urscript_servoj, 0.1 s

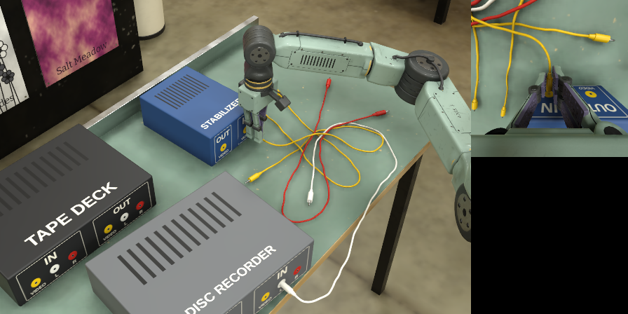R joints 60 94 -80 87 93 -101 42, 766 -162 49, 0 0 -100, 25 97 0, 10. Torso joints 600. Base. Camera 322 845 1038, 32 -64 -70, -90 -44 -1
servoj([1.0464, 1.6335, -1.3903, 1.5119, 1.6259, -1.7550, 0.7336])
rq_move(233)
set_torso([0.600])
set_base([0.000, 0.000, 0.0000])

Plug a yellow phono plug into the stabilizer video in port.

servoj([1.0268, 1.6333, -1.3925, 1.4717, 1.6145, -1.7516, 0.7127])
rq_move(255)
set_base([0.000, 0.000, 0.0003])
